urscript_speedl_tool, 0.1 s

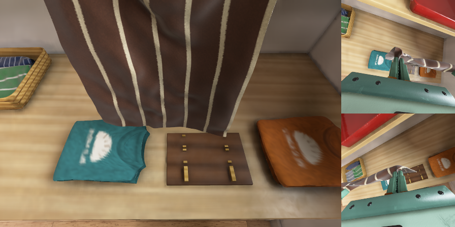R 91 -16 189, -13 84 53, 97 22 -11, 2. L -125 -19 192, 13 84 52, 99 -13 -3, 3. Base. Head 0 54. Camera 1236, 0 81 58, 100 0 0

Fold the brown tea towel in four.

speedl(in_tool([0.000, 0.000, 0.000, 0.00, 0.00, 0.00]), a=5) # right
rq_move(242) # right
speedl(in_tool([0.000, 0.000, 0.000, 0.00, 0.00, 0.00]), a=5) # left
rq_move(245) # left
set_base([-0.044, 0.143, 0.00])
set_head([0.00, 0.00])
